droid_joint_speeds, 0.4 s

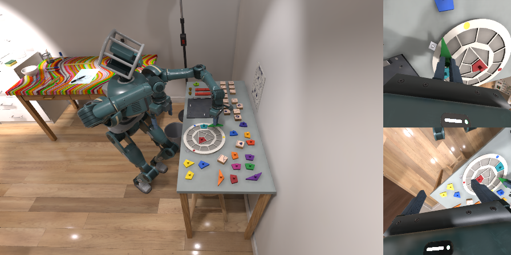R joints 134 33 -103 97 -52 97 -117, 398 -123 283, 0 0 -100, 0 100 0, 110. L joints 95 36 -93 79 -82 87 42, 546 190 75, 0 -9 -100, 0 -100 9, 12. Torso joints 279. Base. Camera 953 -677 967, -41 59 -70, 85 53 -4

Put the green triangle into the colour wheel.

[0.00, 0.00, 0.00, 0.00, 0.00, 0.00, 0.00, 0.00, -0.03, -0.01, 0.06, 0.24, 0.00, -0.07, -0.77, 1.00, -0.001, 0.000, 0.000, 0.000]
